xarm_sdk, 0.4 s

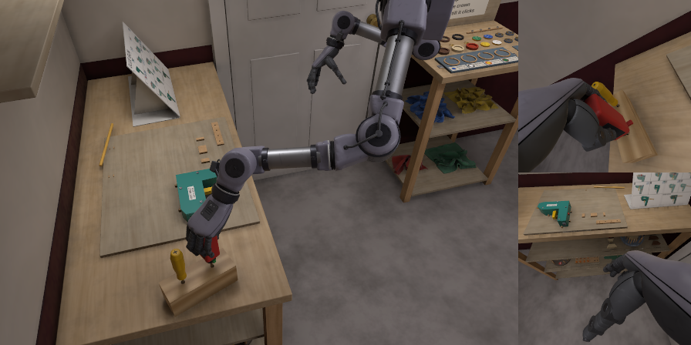R 222 -65 1049, -37 43 -82, 92 6 -39, 96, tips 15 -12 123, 26 105 124, 5 106 125, -16 106 122, -40 102 103. L 431 687 1035, 0 1 -100, -57 -82 -1, 35, tips 15 -23 124, 23 -72 125, 5 -73 125, -12 -65 121, -32 -66 109. Base. Camera 133 1263 1846, 19 -71 -68, -97 -23 -4
right.set_servo_cartesian([221.8, -64.6, 1049.1, -154.8, -24.9, 82.4])
right.set_gripper_position(850)
right.move_thumb(15.0, -12.1, 123.1)
right.move_index(25.9, 105.4, 124.4)
right.move_middle(5.0, 106.3, 125.3)
right.move_ring(-16.1, 106.2, 121.7)
right.move_little(-39.7, 102.0, 103.2)
left.set_servo_cartesian([431.3, 687.0, 1034.7, -179.6, 0.6, -35.0])
left.set_gripper_position(309)
left.move_thumb(14.7, -22.9, 124.0)
left.move_index(22.8, -72.4, 125.4)
left.move_middle(5.0, -73.2, 125.0)
left.move_ring(-12.4, -64.8, 121.2)
left.move_little(-32.1, -66.3, 109.3)
base.move(0.0, 0.0, 0.0)

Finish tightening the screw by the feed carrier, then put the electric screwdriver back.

right.set_servo_cartesian([222.0, -64.3, 1049.2, -154.8, -25.0, 82.4])
left.set_servo_cartesian([431.9, 688.0, 1034.7, -179.5, 0.6, -35.0])
left.set_gripper_position(321)
left.move_thumb(14.3, -21.7, 124.4)
left.move_index(22.8, -73.6, 125.5)
left.move_middle(5.0, -74.1, 125.0)
left.move_ring(-12.4, -65.8, 121.2)
left.move_little(-32.1, -67.3, 109.3)
